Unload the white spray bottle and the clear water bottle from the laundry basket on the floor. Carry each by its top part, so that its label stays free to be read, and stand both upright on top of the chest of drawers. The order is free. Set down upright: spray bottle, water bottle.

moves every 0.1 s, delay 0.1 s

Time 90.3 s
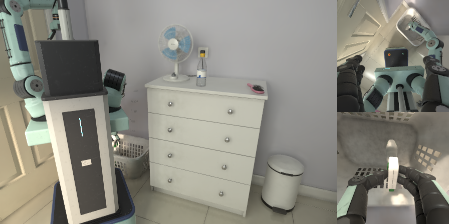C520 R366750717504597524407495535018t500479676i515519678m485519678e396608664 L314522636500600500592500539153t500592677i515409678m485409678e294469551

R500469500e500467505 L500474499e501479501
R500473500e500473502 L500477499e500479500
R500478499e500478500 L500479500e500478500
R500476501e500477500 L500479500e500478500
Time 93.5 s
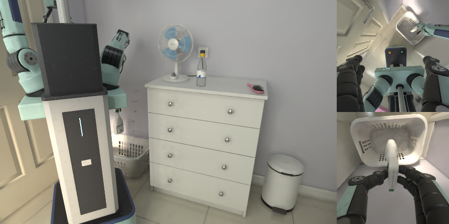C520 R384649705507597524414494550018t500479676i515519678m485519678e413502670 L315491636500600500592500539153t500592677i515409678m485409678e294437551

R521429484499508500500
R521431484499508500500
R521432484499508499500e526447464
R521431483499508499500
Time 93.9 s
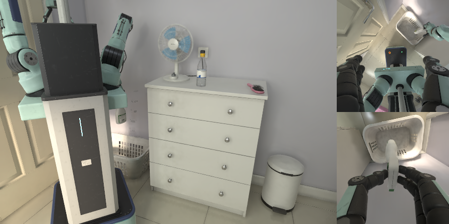C520 R393621699510597523420494559018t500479676i515519678m485519678e423477657 L315491636500600500592500539153t500592677i515409678m485409678e294437551

R521431482499508499500
R521432481499508500500
R522433480499509500500
R522433479499509499500
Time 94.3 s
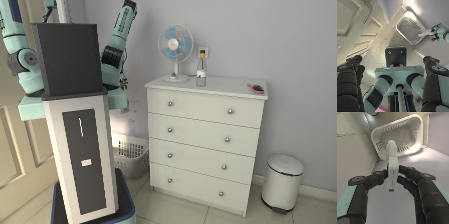C520 R402594691512597522427494568018t500479676i515519678m485519678e434457637 L315491636500600500592500539153t500592677i515409678m485409678e294438551

R522433478499509499500
R522434477499509500500
R523435476499509500500
R523436473499509500500
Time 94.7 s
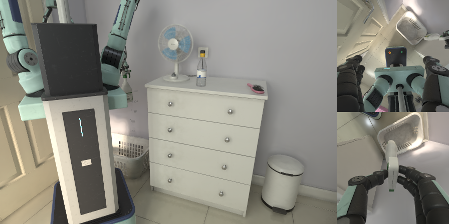C520 R412567682515597520436494577018t500479676i515519678m485519678e441444611 L315491636500600500592500539153t500592677i515409678m485409678e294438551

R524436471499510499500
R525435469499510499500
R525436466498510500500
R526437463498510500500
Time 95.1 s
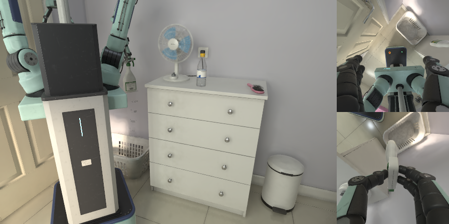C520 R422542669518597518448494585018t500479676i515519678m485519678e446439583 L315491636500600500592500539153t500592677i515409678m485409678e294438551

R527440461499510499500
R528443458499510499500e498503440
R532447456499510500500
R537452454499510500500
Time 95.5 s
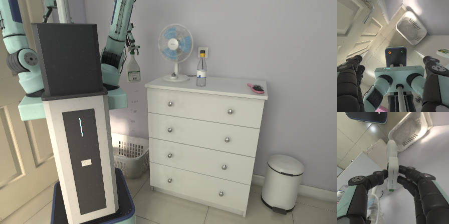C520 R435519652520597516460493591018t500479676i515519678m485519678e446440557 L315491636500600500592500539153t500592677i515409678m485409678e294438551

R542458452499510499500
R546464452498510499500
R549470452498510499500
R552476452498510499500
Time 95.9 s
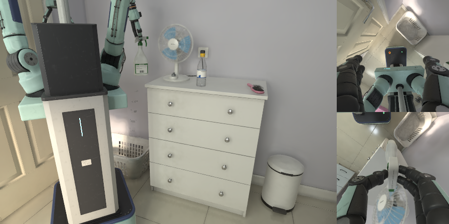C520 R454505633521597512473494596018t500479676i515519678m485519678e443446536 L315491636500600500592500539153t500592677i515409678m485409678e294438551

R555482453499510499500
R557486454499509499500
R559491455499509499500
R560495455499509499500
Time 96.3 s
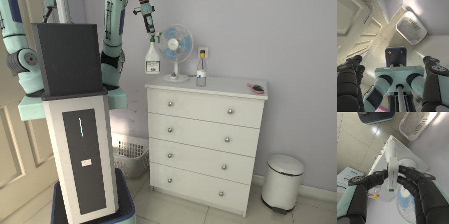C520 R478500614522597509485494599018t500479676i515519678m485519678e438450524 L315491636500600500592500539153t500592677i515409678m485409678e294438551

R561499456499509499500
R562502457499509499500
R562504459499509499500
R563504460499509499500
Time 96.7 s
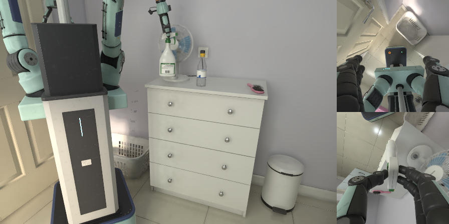C520 R503502597523597506498494600018t500479676i515519678m485519678e437452521 L315491636500600500592500539153t500592677i515409678m485409678e294438551

R564504462499508499500e516500506
R566504464499508498500
R568505468499508498500
R569504472499507498500
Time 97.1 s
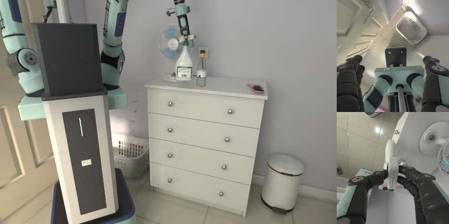C520 R531505582523597503510494599018t500479676i515519678m485519678e446452525 L315491636500600500592500539153t500592677i515409678m485409678e294437551

R566503479499506498500e537504521
R560501486499506498500
R555500492500505498500
R547498499500504498500
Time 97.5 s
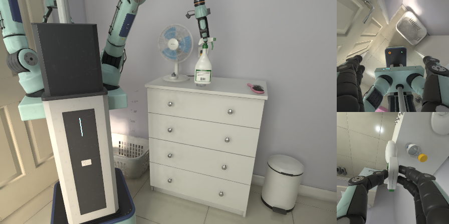C520 R556508576523597501518495598018t500479676i515519678m485519678e462454535 L315491636500600500592500539153t500592677i515409678m485409678e294437551

R538497504499503498500
R534496508499503498500
R532496509
R530497511500502498500
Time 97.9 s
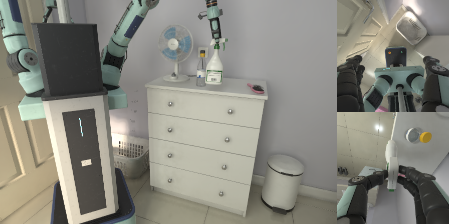C520 R572509578523597500522495597018t500479676i515519678m485519678e475459545 L315491636500600500592500539153t500592677i515409678m485409678e294437551

R528497513500502498500
R526497516500502499500
R525498517
R526505518499501499500
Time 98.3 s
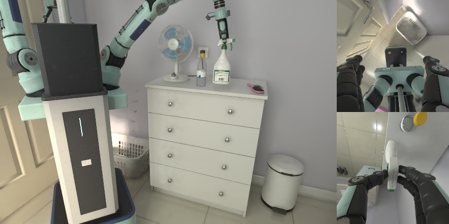C520 R583509584523597499524495597018t500479676i515519678m485519678e486465555 L315491636500600500592500539153t500592677i515409678m485409678e294437551

R526513517
R519518512
R510519506
R502514501
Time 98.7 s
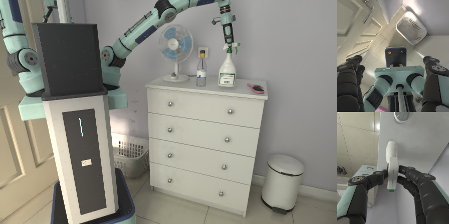C520 R591518590524597498525496597018t500479676i515519678m485519678e494473561 L315491636500600500592500539153t500592677i515409678m485409678e294437551

R498507500
R498502500
hold
hold
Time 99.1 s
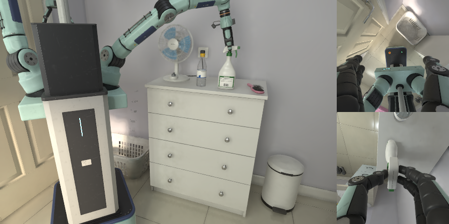C520 R591520590524597498525495597018t500479676i515519678m485519678e494473560 L315491636500600500592500539153t500592677i515409678m485409678e294437551

hold
R500502500t500512495i500490496m500490496
Rt500501500i500499500m500499500
Rt500499500i500501500m500501500
hold
Rt500500499i500501500m500501500
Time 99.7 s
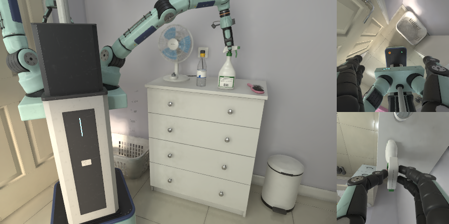C520 R591520590524597498525495597022t500477676i515521678m485521678e494473559 L314491636500600500592500539153t500592677i515409678m485409678e294437551

Rt500500499i500501500m500501500
Rt500496500i500505500m500505500
Rt500490501i500509500m500509500
Rt500486501i500511500m500511500
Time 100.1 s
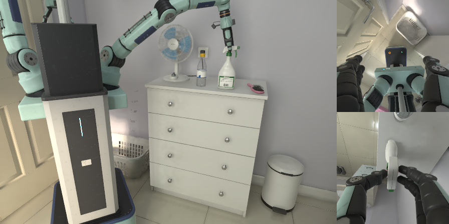C520 R591520590524597498525495597031t500472676i515526678m485525678e494473559 L315491636500600500592500539153t500592677i515409678m485409678e294437551

Rt500487500i500509500m500509500
Rt500495500
Rt500501500
R500495500t500501500i500504500m500504500
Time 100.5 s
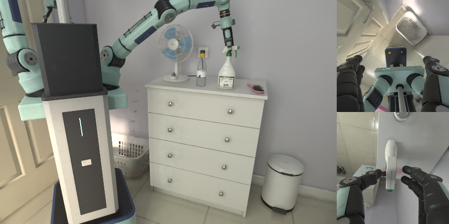C520 R591520590524597498525495597050t500462677i515534678m485534678e494473559 L315491636500600500592500539153t500592677i515409678m485409678e294437551

R500488500t500496500i500507500m500507500
R499478500t500491500i500509500m500510500
R497470500t500489500i500511500m500511500
R491468499t500491500i500509500m500509500
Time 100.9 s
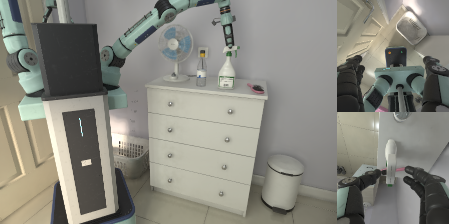C520 R591512590524597499525495597066t500455677i515543678m485544678e494472564 L315491636500600500592500539153t500592677i515409678m485409678e294437551

R480473498
R472481497
R469488497
R470493498e473479479
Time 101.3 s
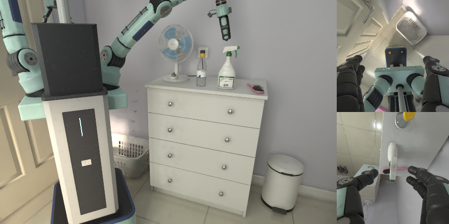C520 R581504589525597498525495597077t500450677i515549678m485549678e484463560 L314491636500600500592500539153t500592677i515409678m485409678e294437551

R471495499e477485476
R469496498e479490473
R467494497e478491474
R469494497e476489482
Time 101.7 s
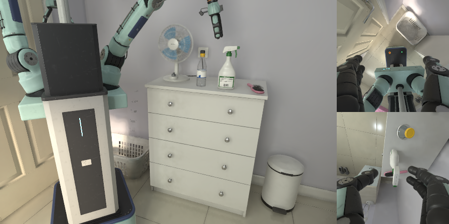C520 R568502588525597498525495597077t500450677i515549678m485549678e475457549 L315491636500600500592500539153t500592677i515409678m485409678e294437551

R475496498e479489490
R486498499
R495499500
hold
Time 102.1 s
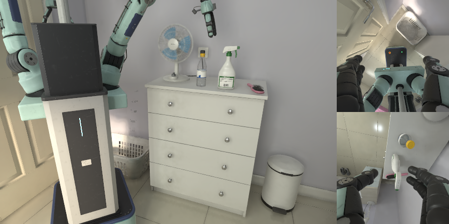C520 R561500587525597498525495597077t500450677i515549678m485549678e469454546 L314491636500600500592500539153t500592677i515409678m485409678e294437551

hold
hold
hold
hold
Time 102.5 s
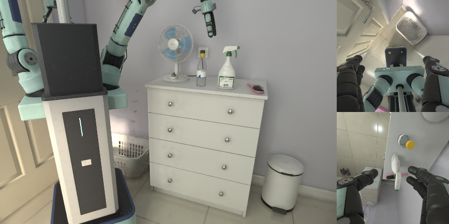C520 R561500587524597498525495597077t500450677i515549678m485549678e469454546 L314491636500600500592500539153t500592677i515409678m485409678e294437551

hold
hold
hold
hold
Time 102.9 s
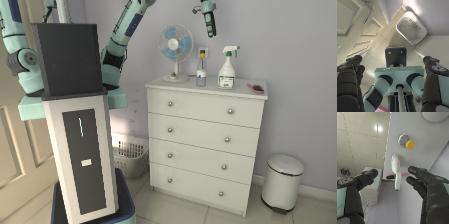C520 R561500587524597498525495597077t500450677i515549678m485549678e469454546 L315491636500600500592500539153t500592677i515409678m485409678e294437551

hold
hold
hold
hold
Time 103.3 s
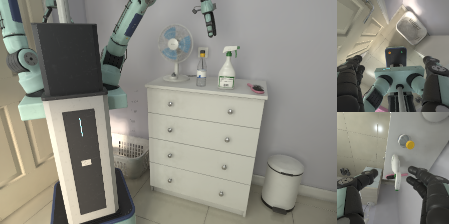C520 R561500587524597498525495597077t500450677i515549678m485549678e469454546 L315491636500600500592500539153t500592677i515409678m485409678e294437551

done
